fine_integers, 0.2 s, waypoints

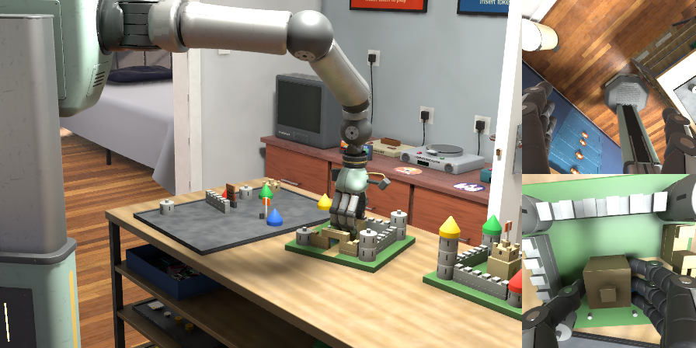R 240 -695 61, -1 -1 -100, -88 48 0, 48, tips 0 -34 145, 23 32 147, 0 32 146, -23 32 147. L 499 252 424, 0 0 -100, 0 -100 0, 126, tips 0 76 145, 23 -74 147, 0 -74 147, -23 -74 147. Base. Camera -1348 -641 613, 96 10 -26, 11 -99 1
24025,-69505,6148,16017,-26941,32,4820,0,-3420,14462,2303,3169,14656,0,3171,14622,-2303,3170,14666,49949,25191,42394,-31403,-10,32,12610,0,7574,14486,2303,-7404,14655,0,-7405,14655,-2303,-7405,14655,0,0,0

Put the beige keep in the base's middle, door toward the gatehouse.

24025,-69505,8648,16025,-26985,-61,6490,0,-4225,14451,2303,3974,14656,0,3999,14623,-2303,3974,14666,49894,25268,42453,-31413,-17,15,12610,0,7573,14486,2303,-7405,14655,0,-7405,14655,-2303,-7405,14655,7,8,3
